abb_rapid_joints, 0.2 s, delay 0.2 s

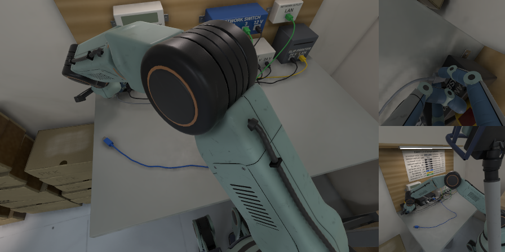R joints -36 33 76 -42 41 67, 598 330 886, 55 -3 -84, 83 -9 55, 22, tips 0 28 103, 12 -6 142, -16 -3 144. Torso joints 133. Base. Head -15 56. Camera 53 191 1371, 54 -14 -83, -26 -97 0
MoveAbsJ [-36.1,32.8,76.4,-42.2,41.0,67.1], vmax, fine, tool0;
g_MoveTo 22.5;
Set_thumb [0.0,28.3,102.6];
Set_index [12.4,-5.6,141.9];
Set_middle [-15.6,-2.7,143.8];
Set_torso [133.2];
Set_base [0.0,0.0,0.0];
Set_head [-14.9,55.9];

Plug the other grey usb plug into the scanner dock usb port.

MoveAbsJ [-35.7,33.9,74.8,-41.7,41.0,66.2], vmax, fine, tool0;
g_MoveTo 7.8;
Set_index [-3.8,-0.5,136.5];
Set_middle [4.7,-0.4,136.2];
